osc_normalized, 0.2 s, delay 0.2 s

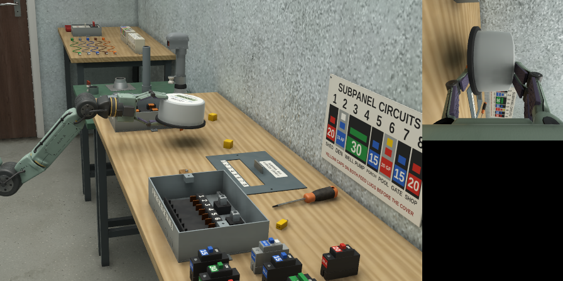R 895 -391 946, 94 -33 -11, 10 -3 99, 79. Base. Camera -62 -1856 1473, 59 73 -34, 79 -62 3

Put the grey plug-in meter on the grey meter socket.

[0.034, 0.214, 0.068, 0.002, -0.003, -0.126, -0.17, 0.000, 0.000, 0.000]
